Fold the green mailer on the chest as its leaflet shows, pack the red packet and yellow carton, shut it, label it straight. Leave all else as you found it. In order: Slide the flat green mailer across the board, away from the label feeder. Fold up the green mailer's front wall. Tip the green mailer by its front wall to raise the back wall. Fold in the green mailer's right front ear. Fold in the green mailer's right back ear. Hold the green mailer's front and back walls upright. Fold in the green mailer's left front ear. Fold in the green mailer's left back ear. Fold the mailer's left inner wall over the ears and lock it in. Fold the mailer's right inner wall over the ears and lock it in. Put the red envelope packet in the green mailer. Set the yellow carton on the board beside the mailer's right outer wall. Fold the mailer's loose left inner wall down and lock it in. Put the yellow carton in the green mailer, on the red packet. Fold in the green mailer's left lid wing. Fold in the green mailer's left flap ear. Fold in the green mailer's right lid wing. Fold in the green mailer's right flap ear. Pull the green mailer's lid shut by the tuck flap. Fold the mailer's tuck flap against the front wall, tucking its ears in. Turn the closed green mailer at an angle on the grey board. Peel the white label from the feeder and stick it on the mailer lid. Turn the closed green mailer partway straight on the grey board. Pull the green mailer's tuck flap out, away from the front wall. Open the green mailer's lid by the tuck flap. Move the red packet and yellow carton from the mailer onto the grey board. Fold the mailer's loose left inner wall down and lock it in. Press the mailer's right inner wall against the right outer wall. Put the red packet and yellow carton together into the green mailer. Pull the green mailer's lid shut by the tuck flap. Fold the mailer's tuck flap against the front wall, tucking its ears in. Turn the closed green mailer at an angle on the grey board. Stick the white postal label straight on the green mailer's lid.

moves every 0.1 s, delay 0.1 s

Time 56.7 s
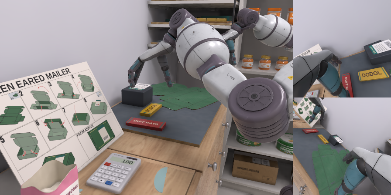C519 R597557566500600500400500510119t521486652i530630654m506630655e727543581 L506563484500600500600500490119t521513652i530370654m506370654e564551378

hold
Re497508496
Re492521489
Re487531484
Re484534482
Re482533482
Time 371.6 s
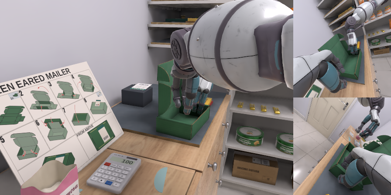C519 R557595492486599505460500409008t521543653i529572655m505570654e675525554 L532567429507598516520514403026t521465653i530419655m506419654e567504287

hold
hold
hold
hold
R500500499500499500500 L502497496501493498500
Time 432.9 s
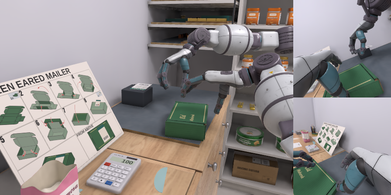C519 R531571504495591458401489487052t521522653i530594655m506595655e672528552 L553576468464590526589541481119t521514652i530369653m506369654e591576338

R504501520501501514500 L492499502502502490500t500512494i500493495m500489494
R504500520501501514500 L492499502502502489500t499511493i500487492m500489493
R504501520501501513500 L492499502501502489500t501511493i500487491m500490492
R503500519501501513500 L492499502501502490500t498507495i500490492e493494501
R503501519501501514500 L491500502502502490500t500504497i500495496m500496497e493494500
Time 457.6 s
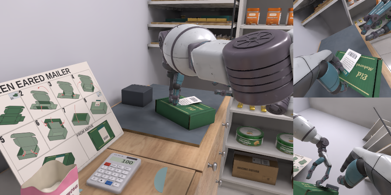C519 R577573500406528517476406524005t522539654i524576655m509554592e736599443 L531583488498598481489481403039t522471653i530410655m506413654e554524364

L499506497i500503500
R496503503501497498500t500498500i500503500 Li500504500
R490506509504492494500t500495500i499505500 L499505498
R486509516507488491500i499505500e511490589 L499504499
R485510519508486491500e509483598 L500503501
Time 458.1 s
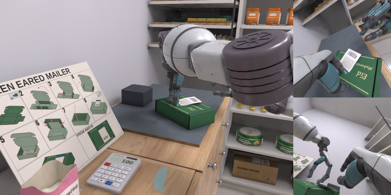C519 R575575502406532511470406519010t521536654i523579655m509554592e739597463 L531583488498598481489480403038t522471653i530414655m506413654e554524364

R486510518508485490500e505475599 L500502501
R485510517508485490500e501466600 L500501500
R484510515507485491500e493465587 Li500498500
R483511508504485494500 Li499498500
R483512500501485497500 Li499498500
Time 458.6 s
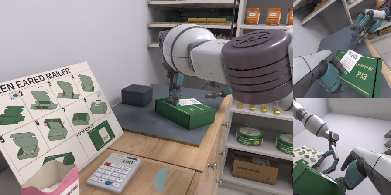C519 R567580509411546493454411497013t521534654i523581655m509554593e736584505 L531583488497598480489479403037t522471653i530415654m506413654e554524365

R482511496500485499500 Li500497500
R484510497500487499500 Li500496501
R490506499500492499500
Li500496501
hold
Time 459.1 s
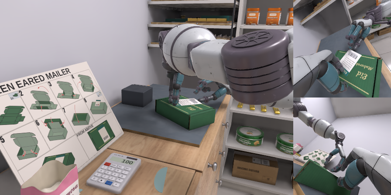C519 R560585507415547476455412487013t521534654i523581655m509554593e727582512 L531583488497598479489479403037t522471653i529415654m506413654e553524365

L500501500
Li500495501
hold
R497504502
R494509504
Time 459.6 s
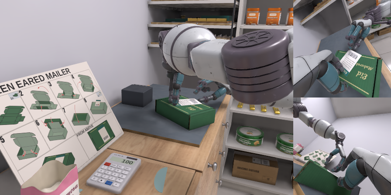C519 R560585507415547476454412487013t521534654i523581655m509554593e727582512 L531583488497598479489479403038t522471653i529413655m506413654e553524365

R491509503 Li501496500
R489505500t500503500i500498500
R492497499t500504499
R497493499t500508499i501494499m500500498
R501492500t500503500i500498500m500500501
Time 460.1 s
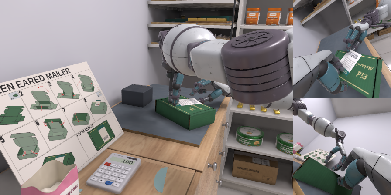C519 R556586508415547476455412487009t521537653i523579655m509554592e723583511 L531583488497598480489479403038t522471653i530413654m506413654e553524365

R501492500t500501500m500500501e502496506 Li500496501
R500494501t500504498i500498499m499500500e501497505
Rt501508498i501493498m500500496e501498503
Rt501510497i501492497 Li500497501
Ri501495499m500500496 Li499498501
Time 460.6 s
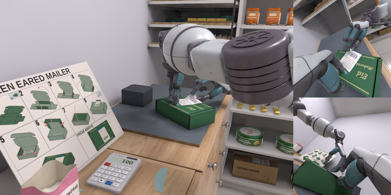C519 R556584508415547476454412487003t522540653i524572653m509554590e724582513 L531582488497598480489479403038t522471653i530412654m506413654e553524365

Rt500506499m500500496
Rt500502500i499503501m500500496 L500500500
R499502503t500501500m500500496 L500491500
R498504505m500500497 L504483497500501500500e496489496
R498503505i500500501 L519484484500506500500i500501500e496492481
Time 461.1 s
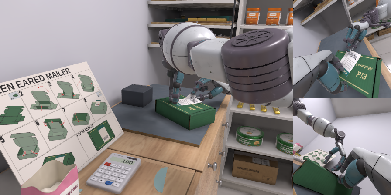C519 R556585509415547476455412487001t522542652i524573653m509554584e723582513 L532579488497598480488479403039t522471653i529410655m506413654e553522364

Rt500502500 L536493470499510500500i500502499e498500467
R499500500i500498500m500501499 L546501461499513500500e500507460
R499499500t499497501i499503501m500500510 L543501464500512500500i500501499e501505464
R499499501 L527507478500507499500
Rt499495501 L511514493
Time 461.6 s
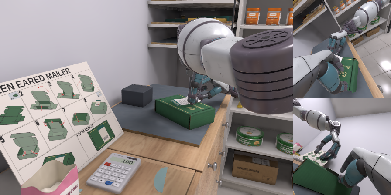C519 R555584509415547476455412487002t521542653i524575655m509554591e722582513 L550578473492598481472479406038t522471653i529413654m506413654e553523348

Ri500501500 L503513501
Rt500498501
L500500500
hold
Rt500501500
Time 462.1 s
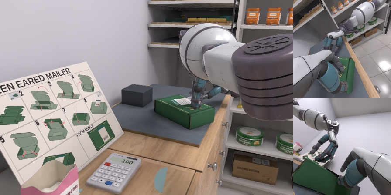C519 R555585510415547476454412487006t521538654i524576655m509554593e722582513 L551581473494598480472479406038t522471653i529413654m506413654e553525348

L500504500
R500500499t501503499 L501510500500501500500
R500499498t501504499i500499500 L502511500
R499497498t501507498i501496499m500500498
R499497498t501509498i501492498m500499496 Li501499501
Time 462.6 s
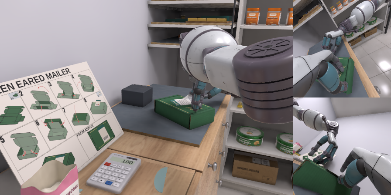C519 R555584509415547476454412487001t521543653i524574655m509554593e722582513 L551583473493598481471480406037t522471653i529414654m506413654e554526348

R499498499t501509498i501492498
Rt501505499i500496499m500500496
Rt501500500i500501500m500500496 Li501497501
Rt501498501i500503501m500500496 Li501496501
Rt501499500i500501500m500500496 Li501496502
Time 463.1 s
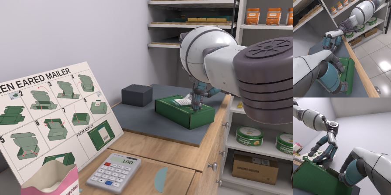C519 R555584509415547476454412487000t521548652i525570653m509554586e722581513 L551583473494598481471480406037t522471653i530415654m506413654e554526348

Rt501500500 Li501495502
Rt501501500i500499500m500501498
Ri500499500m500501498
Li500494501
Rt501502500
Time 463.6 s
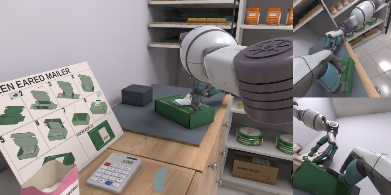C519 R555584509415547476454412487000t521548652i525569654m509555582e722581513 L551583473494598481471480406037t522471653i530415655m506413654e554526348

Ri500498500m500500499 Li500493501
hold
Rt501502499m500500499 Li501493501
Li501492501
hold
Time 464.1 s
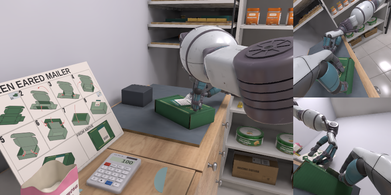C519 R555584509415547476454412487000t520549652i525568654m509555581e722581513 L551583473494598481471480406037t522471653i530415655m506413654e554526348

R499499500
R497497499m500500501 Li501492501
R496495498
R496494497 Li501492501
R496495497500501500500i500498499 Li501492501
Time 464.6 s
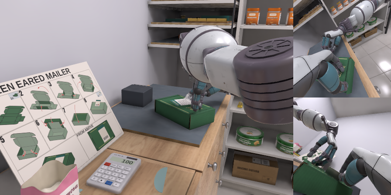C519 R554582508415547476454412487000t520549651i525568654m509555582e721581514 L551583473494598481471480406038t522471653i530414654m506413654e554526348

R496495498t502502500 Li500491501
R497495498t503503500i501497499m500500499
R497495498t503505499i501496499m500501498 Li500491502
R497497498t503503499i500497499
Rt503504499i500496499m500500498
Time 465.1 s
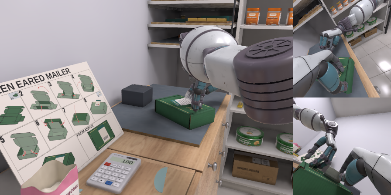C519 R552579508415547477454412488000t519550652i525568654m509556580e720580516 L551583473494598481471480406038t522471653i530414654m506413654e554526348

Rt504505499i501495498
Rt504507498i501494498m500500499 L501505500499500500500i501490502
Rt504508498i501493498
R498498499
R496495499
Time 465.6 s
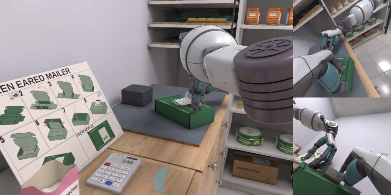C519 R552579507415547477454412488000t519550652i525567654m509556579e720580516 L551583473494598481471480406038t522471653i530414655m506413654e554526348

R495493498t504508498i501492497
R494493498 Li500489501
R494493498
R494493498
R494493498
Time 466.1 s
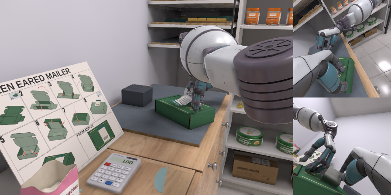C519 R550575507415547477454412488000t519551652i525568654m509556579e718578519 L551583473494598481471480407038t522471653i530414654m506413654e554526348

R495494499
R495495499 Li501489501
R496495499e497497505
R496494499e497496506
R497494500t504504499i501497499e497495506 L501505500i501489502
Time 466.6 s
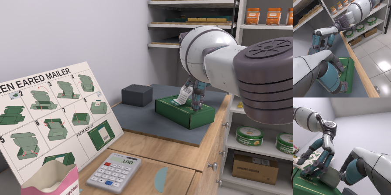C519 R547572506415547477454412488000t520551652i525566653m509556579e716577521 L551583473494598481471480406038t522471653i530413654m506413654e554526348

R498495501t503500500i500499500e498497504
R499498501t503501500m500500501e499499502 L501505500
Ri500499500m500500502e499500500
Rt501502500
Rm500499502
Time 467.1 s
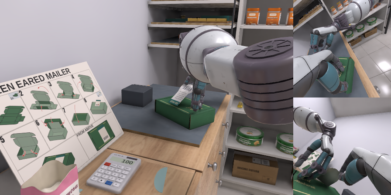C519 R547570506415547477455412488000t522550652i525567654m509556581e715576522 L551583473494598481471480406038t522471653i530412655m506413654e554526348

Ri500498499 L501501498
Rt501503499i500497499 L500494496i500490502
L499487494i500492501
L497482493i499499500
L491481492504499499500i499507499
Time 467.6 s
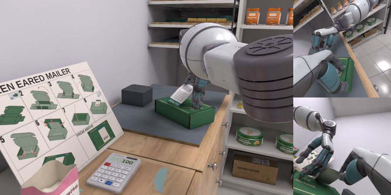C519 R547570506415547477454412488000t522550653i525567654m509555582e716576522 L550578471494598480471479407043t522471653i530403656m506413654e553524346

Rt500503499 L480483491509496498500i500509499
L472485490514494497500i500508499
L469485490515494497500
L470485491516494497500
L470484492516494497500e507505473
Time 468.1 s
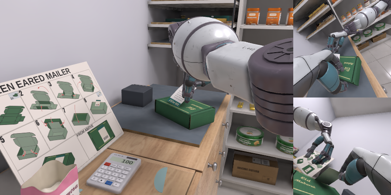C519 R547570506415547477454412488000t522550652i525567654m509555582e716576522 L538570467499600502479501402038t522471653i530413655m506413654e555526332

L471486492516494497500
L470485492516494497500
L471487492516494496500
L470486491516494497500
L478490494512495498500
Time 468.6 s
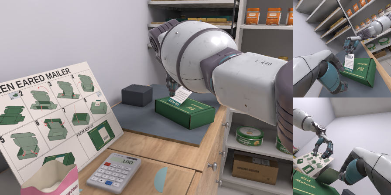C519 R547570506415547477454412488000t522550652i525567654m509555582e716576522 L523561465503596529490529405038t522471653i530413655m506413654e560530321

L489496497
hold
hold
hold
hold
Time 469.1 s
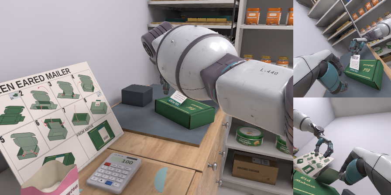C519 R547570506415547477454412488000t522550652i525567654m509555582e716576522 L520560464503594534492534406038t522471653i530413655m506413654e561531320

R496498501497497498500
R492496503494494496500
R490498505495495497500t500503499i501496499
R492504503t499502499
R497508502
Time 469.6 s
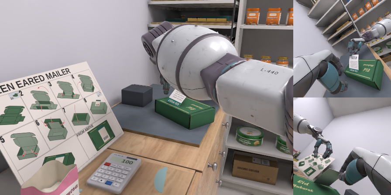C519 R544571507418549469452413490000t521550653i525567654m509555582e711573526 L520561464503594534492534406038t522471653i530413655m506413654e561532320

R501507503500500500500i500497499
R505508503t500503499i500498499
R505509503
R503506502e503501499
hold
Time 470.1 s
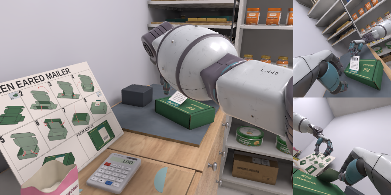C519 R545574508418549469452413490000t521550652i525567654m509555582e712575524 L520560464503594534492534406038t522471653i530413655m506413654e561532320

hold
hold
R501504501
R502507502
R503510503
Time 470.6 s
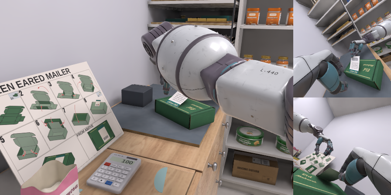C519 R545576509418549469452413490000t521550652i525567654m509555582e713575523 L520560464503594534492534406038t522471653i530413655m506413654e561532320

R503509503
R503510502
R503510502
R502509501
R502508501
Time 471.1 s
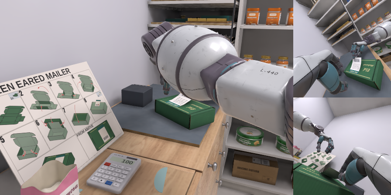C519 R547580510418549469452413490000t521550652i525567654m509555582e714577520 L520560464503594534492534406038t522471653i530413655m506413654e561532320

R501506501
hold
hold
hold
Rt500506498i501494498 L506505513493501500500
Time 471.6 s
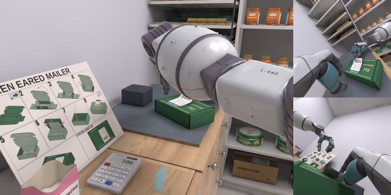C519 R547582510418549469452413490000t521550652i525567654m509555582e714578519 L520560464503594534492534406038t522471653i530413655m506413654e561532320

R500500500t500510497i502490497m500500499 L512510525485501501500
Rt501511497m500501498 L516512534480501502500e480478546
Ri502490496 L515512534479501503500
Rm500501498 L515511533480501503500
Ri501489496 L516511532481501502500
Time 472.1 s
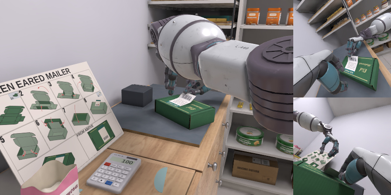C519 R547582510418549469452413490000t521551652i526566654m509556580e714578519 L527566477500600504489504401038t522471653i530413655m506413654e553523342

L516512531480501502500
L515515530481501502500
L509524521488501502500e501494539
L504533508
L499529499
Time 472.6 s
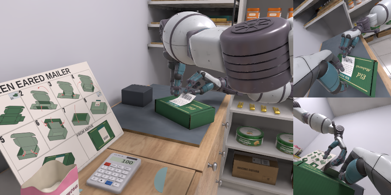C519 R547582510418548469452413490000t520551652i525566654m509556579e714578519 L532577488498598479488479403038t522471653i530413655m506413654e552519364

L500519497
L500511500
Rt501508497i501492497 L501511501
Rt500503499i500497499 L500508501
R499500500t500499500i500501500 L500506499
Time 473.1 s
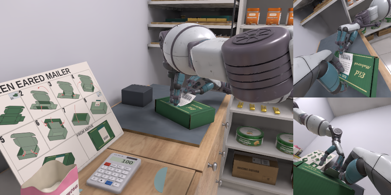C519 R547582510418549469452413490000t520550652i525566654m509556579e714578519 L532583488498598480488480403037t522471653i529416654m506413654e553523364

Li500496500
Rt500499500i500501500
Rt500499500i500501500 Li501495501
Rt500497500i499503500
Rt501491500i499507500m500499503
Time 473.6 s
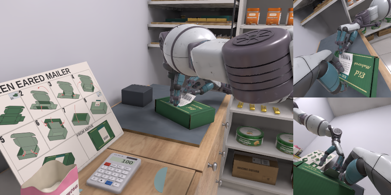C519 R547582510418549469452413490000t520548653i525568654m509556579e713578519 L532583488498598481488480403037t522471653i530415654m506413654e553523364

Rt501488500i499508500m500499504 Li501495502
R500500500t502489501i499506501m500499509 Li501494502
Rt502492501m500500505
Ri500502500m500500503 Li500493501
Ri500501500m500500503
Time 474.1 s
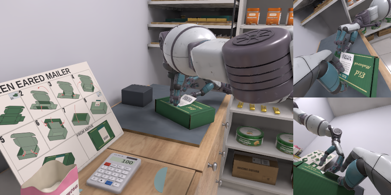C519 R547581510418549469452413490009t520536653i524576655m509555587e713578519 L532583488498598481488481403037t522471653i530415654m506413654e553523364

Rt503498500
R499500500 Li500492501
Rt503499500m500500503
R499499500t503500501
Rm500500503
Rt502501501 Li501491502
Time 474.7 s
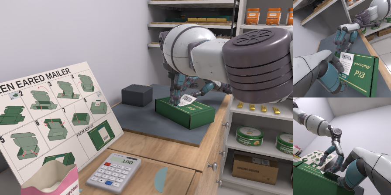C519 R547581510418549469452413490009t522536653i524577655m509554591e713578519 L532583488498598481488480403037t522471653i530414654m506413654e553523364

R499500500
R499499500t501502500
Rt499502500
Li500491501
hold
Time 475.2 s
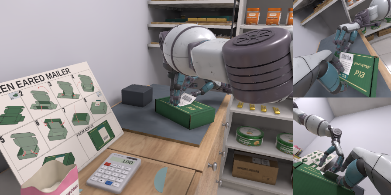C519 R547581510418549469452413490007t523538654i524577655m509554593e713578520 L532583488498598481488480403038t522471653i530414655m506413654e553523364

hold
hold
R501501501 Li500490502
R502501502
R503502503
